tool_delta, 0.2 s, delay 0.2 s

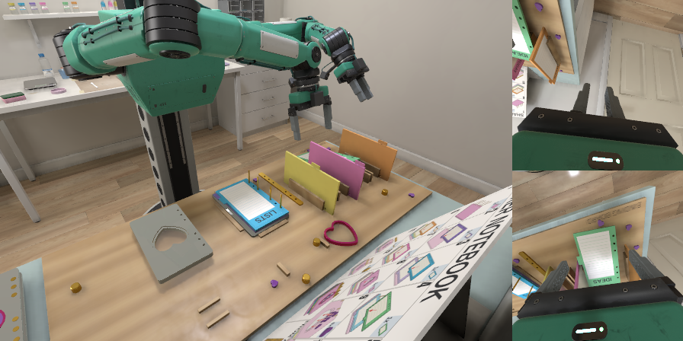R 170 348 749, 19 96 -20, 86 -6 51, 110. L 355 285 874, 44 70 -56, 78 -1 62, 28. Base. Camera 449, 0 55 84, 100 0 0

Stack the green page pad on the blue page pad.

R500500505500500500500 L500500500 B500500500
